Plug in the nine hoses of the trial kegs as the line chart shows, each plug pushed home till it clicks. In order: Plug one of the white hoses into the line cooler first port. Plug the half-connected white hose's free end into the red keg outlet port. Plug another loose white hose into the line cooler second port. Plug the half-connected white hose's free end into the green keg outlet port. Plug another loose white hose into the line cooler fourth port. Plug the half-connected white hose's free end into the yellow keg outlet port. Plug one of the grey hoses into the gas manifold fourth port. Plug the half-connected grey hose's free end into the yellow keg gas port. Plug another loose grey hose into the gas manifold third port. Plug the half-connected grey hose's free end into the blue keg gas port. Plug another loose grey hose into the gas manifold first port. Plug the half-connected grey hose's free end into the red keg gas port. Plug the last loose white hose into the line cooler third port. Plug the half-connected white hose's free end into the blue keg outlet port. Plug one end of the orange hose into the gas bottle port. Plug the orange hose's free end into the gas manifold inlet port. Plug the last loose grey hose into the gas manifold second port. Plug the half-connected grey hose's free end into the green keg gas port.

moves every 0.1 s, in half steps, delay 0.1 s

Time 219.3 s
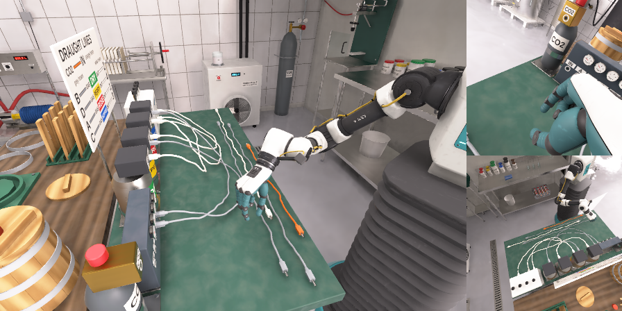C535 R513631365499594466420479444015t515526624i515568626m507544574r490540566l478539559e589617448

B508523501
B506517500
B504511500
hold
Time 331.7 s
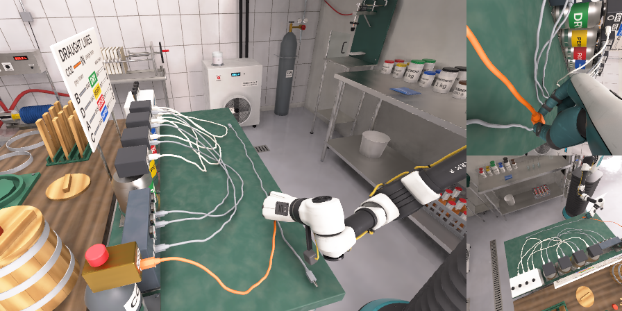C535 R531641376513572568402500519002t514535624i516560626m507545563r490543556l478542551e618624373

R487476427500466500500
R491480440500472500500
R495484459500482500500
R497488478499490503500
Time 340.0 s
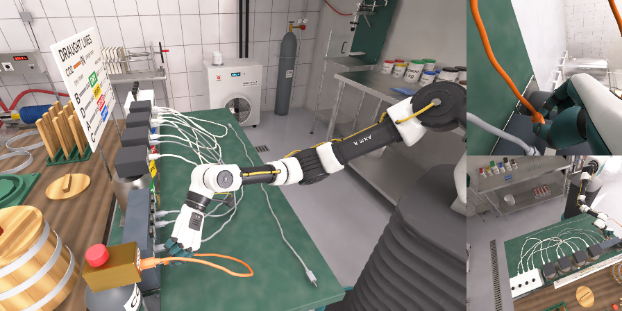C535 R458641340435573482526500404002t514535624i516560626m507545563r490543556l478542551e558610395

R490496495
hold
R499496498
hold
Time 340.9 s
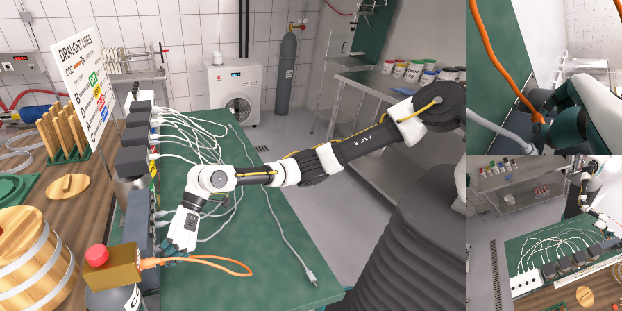C535 R456641340435574482527500404002t515535624i516560626m507545563r490543556l478542551e555608391

R483494493498488501500
R481496494499490503500
R479496492501492502500t500533484
R483498493
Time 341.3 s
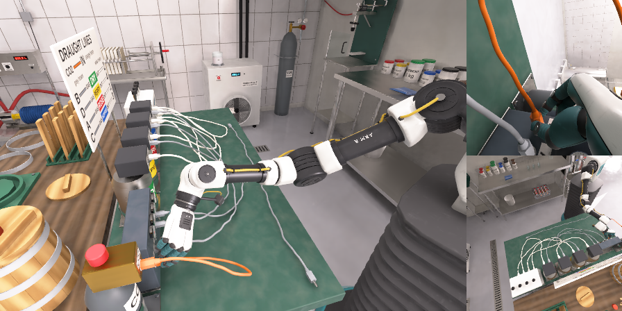C535 R454640339436574476534499406002t519535624i516560626m507545563r490543556l478542551e551604387

R487498494499498503500t501534483
hold
hold
hold
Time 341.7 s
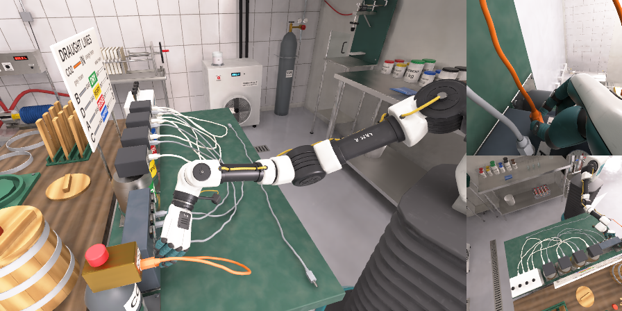C535 R453640339437574475537499407002t520535624i516560626m507545563r490543556l478542551e550602385

R496500495501512502500
R505500496501520502500t499526489i504473488
R505500496500516500500t500509497i501490497
Rt502499500i500501500
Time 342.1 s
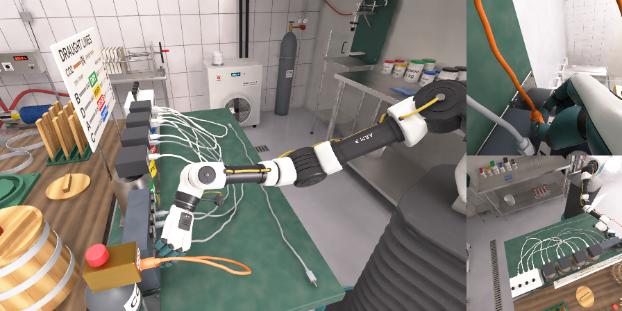C535 R453640339435573479530500405002t519535624i516560626m507545563r490543556l478542551e552606387

Rt501498500i499503500
Rt501497500i499505500
Rt498492499i499509499m500499505r500498504l501498503
Rt497492499i500506499m500499504l500499503
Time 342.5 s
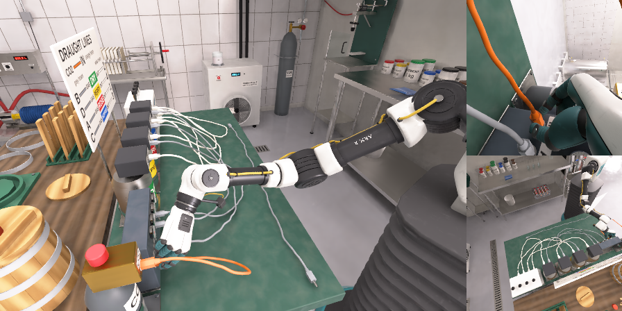C535 R453641339435574481528500404008t519531625i516563626m507545563r490543556l478542551e553606387

Rt497495500i500503500m499499508r500498507l501498506
R506494500t498499500m499500506r500500504l500499503
R509488501m500500506r500500504l501498503
R511480503t499501500m500500502r500500502l501499503
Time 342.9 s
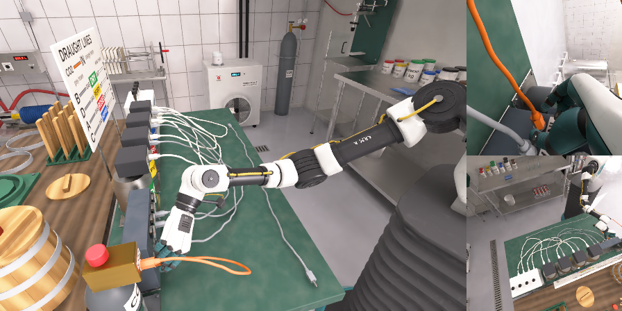C535 R453641339435574481528500404017t516524624i515569626m506543571r490541562l478540556e553607388

R521468506m500500502r500500502
R534456508r500500502
R550450511498502501500
R563452511497504497500r500499501l500500501
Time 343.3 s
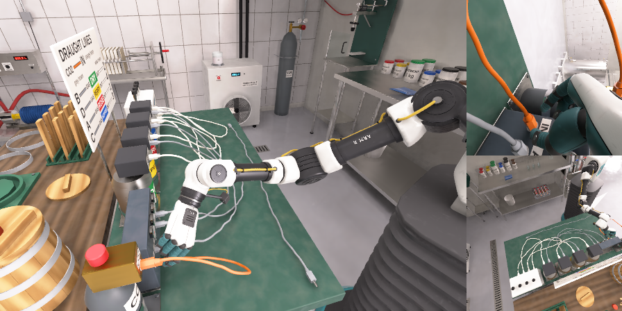C535 R457635340435574481527500404016t515525624i516569626m506543574r490541565l479539559e555607393

R566466510495510491500
R563480505491516484500
R559494502487522479500
R558500502486526477500
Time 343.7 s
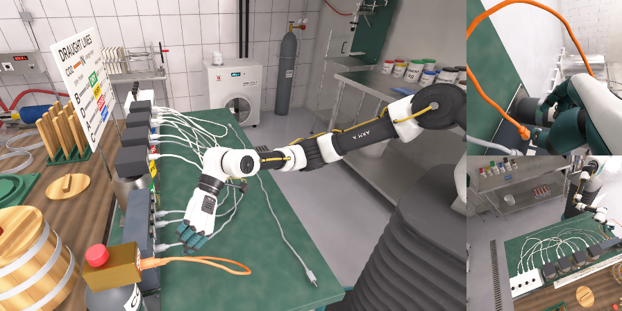C535 R470629342438577483520495402016t515525624i516569626m506543574r490540566l479539560e562607408

R559502502486526475500
R559502500484526476500
R558504498484526476500
R557506494486526475500
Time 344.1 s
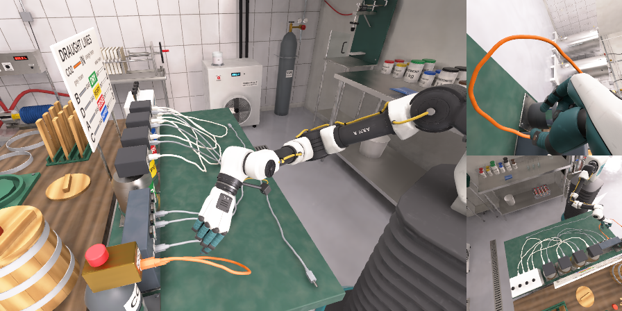C535 R482630343449585485500483401016t515525624i516569626m506543574r490540566l479539560e568605420

R554506493486526475500
R554506491486526475500
R553508487486526477500
R552510485486526477500
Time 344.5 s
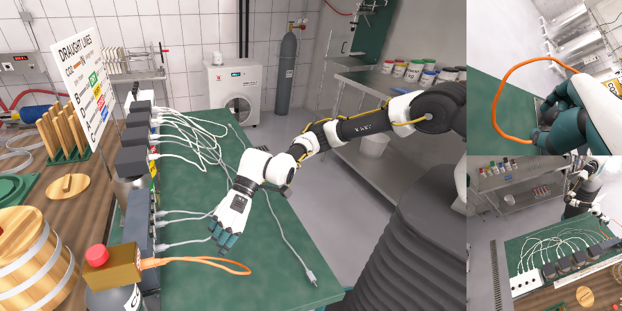C535 R494632342462591485478475406016t515525624i516569626m506543574r490540566l479539560e573602427

R549512482486526477500
R545512483487524479500
R535510485491516484500
R524506490494510489500
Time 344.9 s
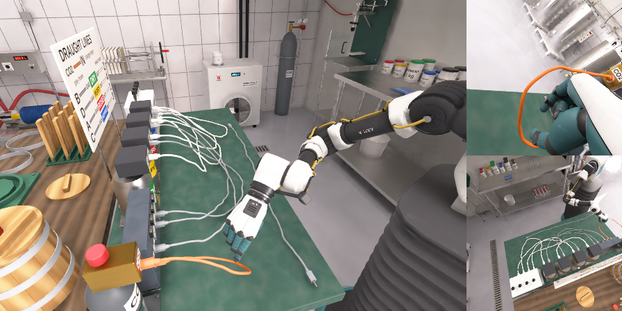C535 R504635339473595481457471415016t515525624i516569626m506543574r490540566l479539560e580607427

R511502494
R503500497499502498500
hold
hold
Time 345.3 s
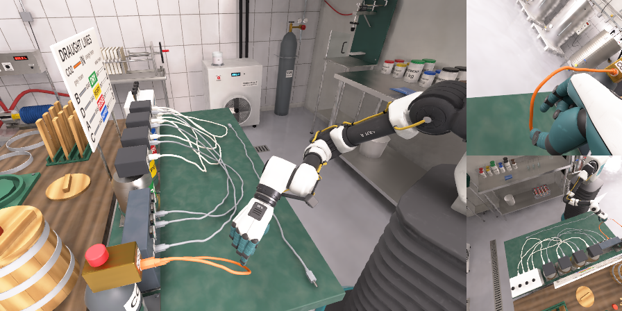C535 R507636338477595480451471418016t515525624i516569626m506543574r490540566l479539560e582609426

hold
hold
hold
R501498496
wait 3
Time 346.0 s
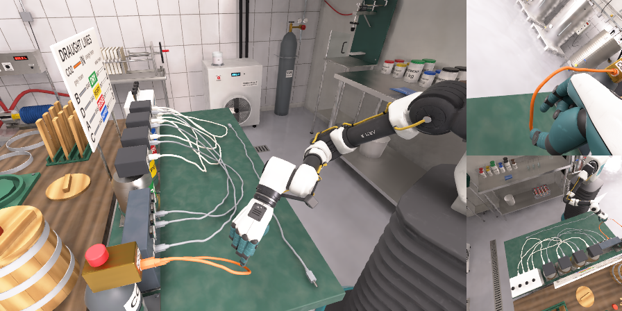C535 R507636337477595480451471418016t515525624i516569626m506543574r490540566l479539560e582610426

B496501500
B484504500
B469507500
B456510500
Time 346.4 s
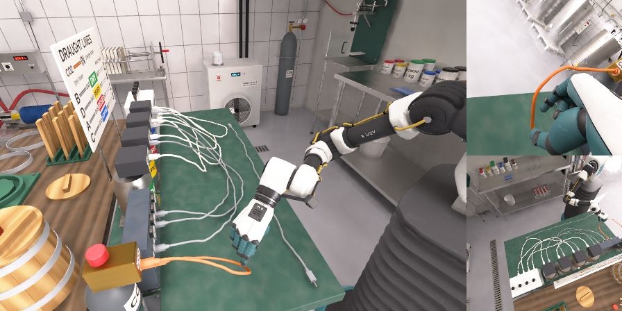C535 R508637338478596480451472418016t515525624i516569626m506543574r490540566l479539560e585610427

B448511499
B450511499
B459509499
B474506500
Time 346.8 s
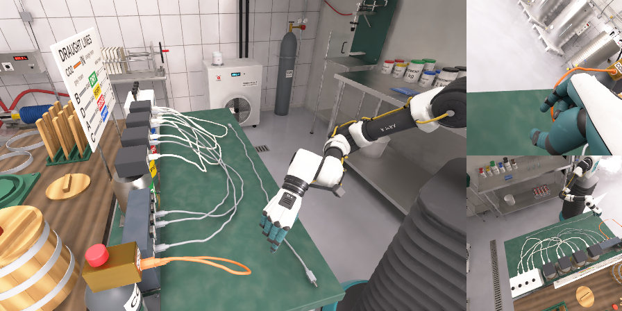C535 R529635347477595480451471418016t515525624i516569626m506543574r490540566l479539560e603610436

B490503500
hold
hold
hold
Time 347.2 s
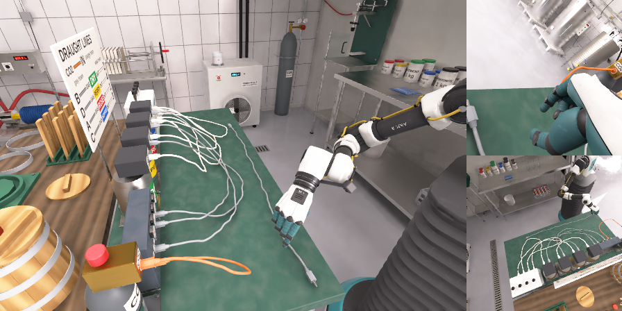C535 R534636350477595480451471418016t515525624i516569626m506543574r490540566l479539560e610611436

hold
hold
R504496499
hold
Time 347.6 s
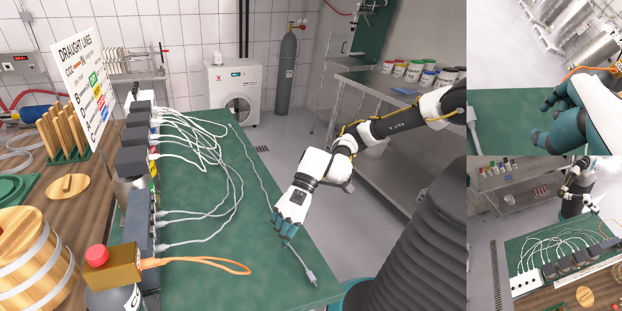C535 R534636350477595480451471418016t515525624i516569626m506543574r490540566l479539560e610610437

hold
R501498497499504496500
R506498498496508493500
R511500496492514488500
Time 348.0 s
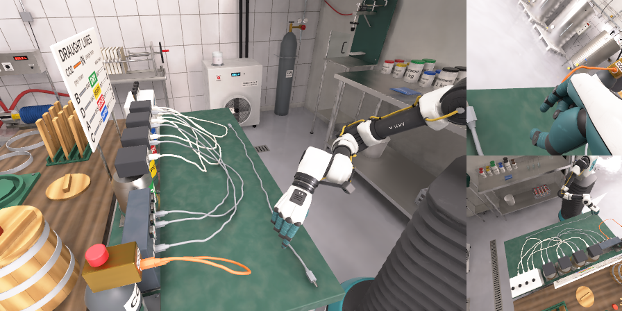C535 R534636349478595480450471418016t515525624i516569626m506543574r490540566l479539560e610610437

R516504497491518484500
R516506497489522480500
R516506499486524477500
R516506497486526477500
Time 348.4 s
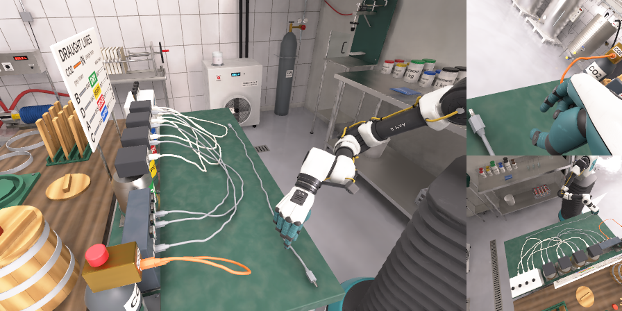C535 R537637349486596476437472427016t515525624i516569626m506543574r490540566l479539560e612612437

R516504497486526477500
R518506496486526477500
R518506498486526477500
R518506498486526477500
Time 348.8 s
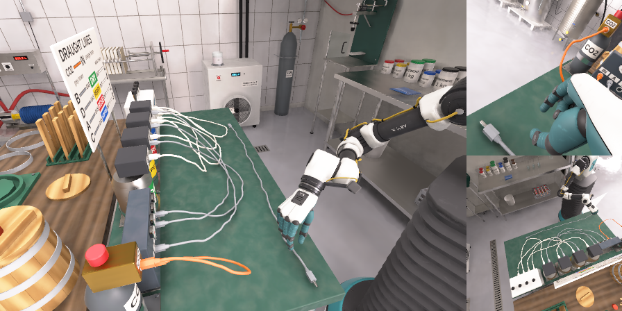C535 R541639349497595468421478443016t515525624i516569626m506543574r490540566l479539560e615613437

R518506498486524477500
R518506498486524477500
R516506499488526476500
R516506497489524478500
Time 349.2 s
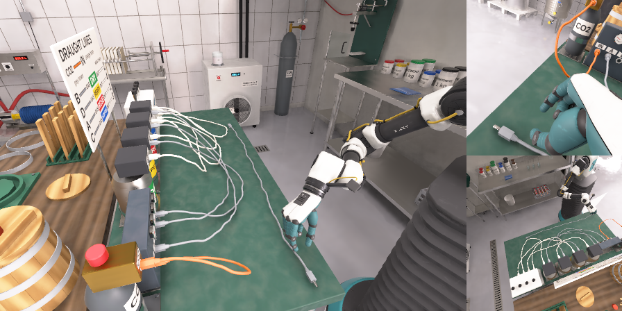C535 R545640348506590458409487461016t515525624i516569626m506543574r490540566l479539560e618614438

R516506497488522481500
R512504498491516486500
R508502498494510489500
hold
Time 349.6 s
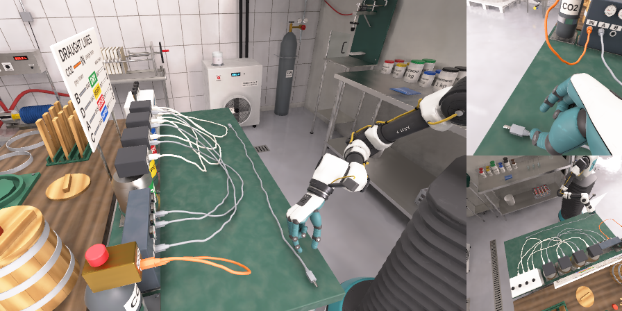C535 R548642348511586449403498476016t515525624i516569626m506543574r490540566l479539560e621616437

R501498497
hold
hold
R503508491500498500500
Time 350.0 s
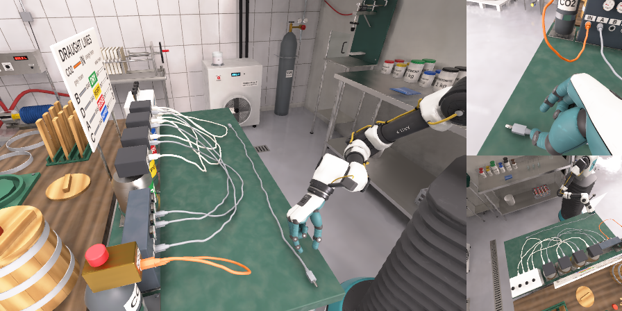C535 R548642348512585448402500478016t515525624i516569626m506543574r490540566l479539560e621616438

R505520482500496500500
R508536472500494500500
R508546466501490502500
R508548466501490502500
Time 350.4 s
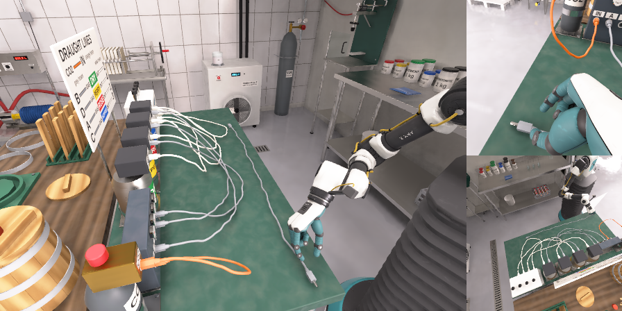C535 R549648344514585449403500474016t515525624i516569626m506543574r490540566l479539560e625622430

R506544473500492500500
R503536484
R502530493
R503520497
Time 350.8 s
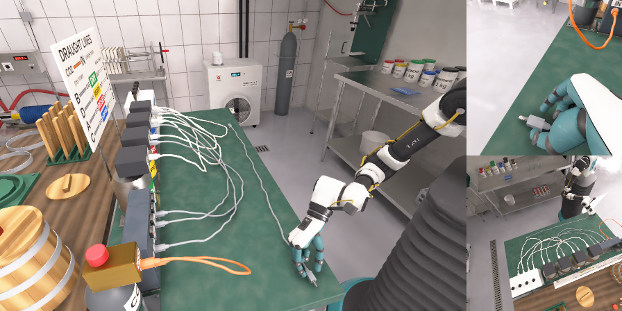C535 R550657340516585449405500470016t515525624i516569626m506543574r490540566l479539560e630629419

R501510497
R501502497
hold
hold
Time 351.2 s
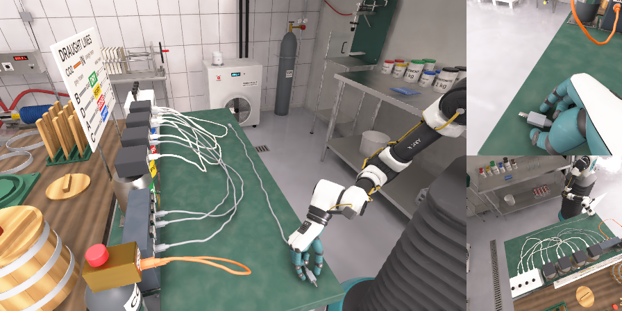C535 R550659340516585449405500470016t515525624i516569626m506543574r490540566l479539560e632630418

Rt500504500i500494500
hold
Rt500504500i500494499
Rt499504500i500494500
Ri500495500
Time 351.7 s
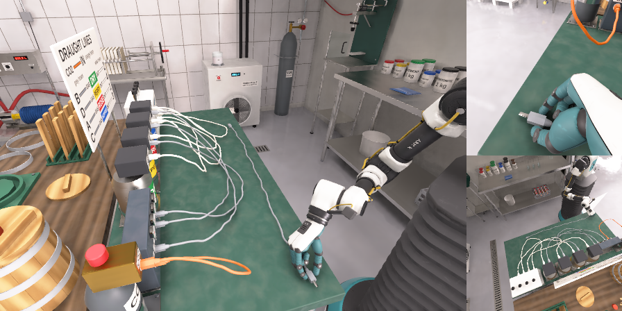C535 R550659340516585449405500470009t515529624i516562625m506543574r490540566l479539560e632630418

Rt500503500i500498500
Rt501511497i502488496m500500499r500500499l500501499
Rt503524491i505477489m500500497r500500497l501500498
Rt504533485i506468483l501500497
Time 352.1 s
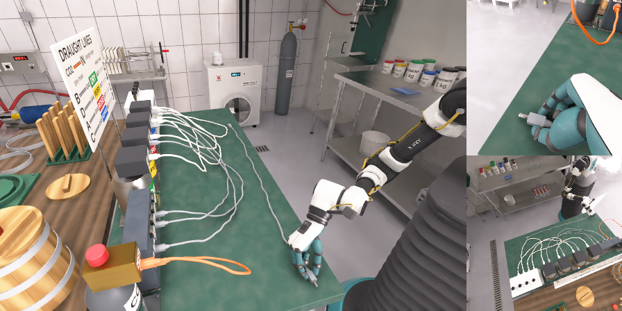C535 R550659340516585449405500470006t515531624i516560625m506544573r490540565l479539559e632630418

Rm500500497r500500497l501500497
Rt504533485i506469484m500500497r500500497
Rm500500497r500500497l501500497
Rm500500497r500500497
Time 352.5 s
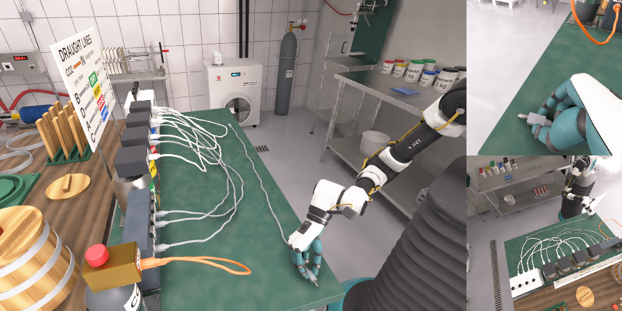C535 R550659340516585449405500470004t515533624i517559625m506544569r490540562l479539556e632630418

hold
R502490499i506468483m500500497r500501497l500501498
R500478500
R498460501500502500500m500500497
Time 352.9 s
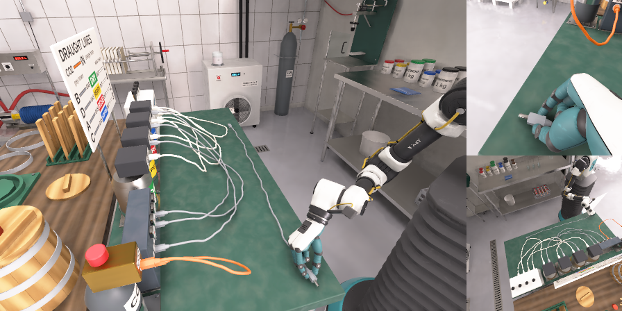C535 R550658340516585449405500470004t515533624i516559625m506544566r490540558l479540553e631630418

R494448502500506500500r499501499l500501499
R489442504500512500500
R482444508500520500500m500501498r500501499
R473448513500528500500r500501499l500501499
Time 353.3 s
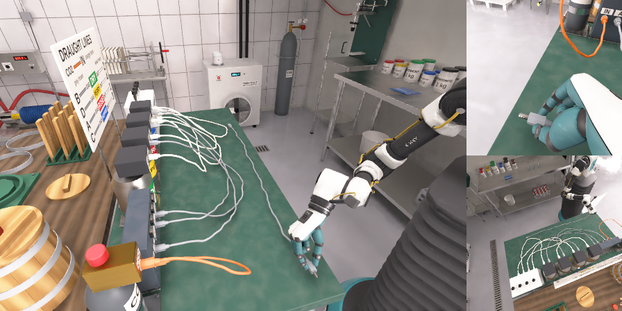C535 R548648341513585448403500476004t515533624i516559625m506544564r490541557l479541552e628628421

R468456517502532499500
R464460518502534499500
R467462515501534502500
R476472512501526502500
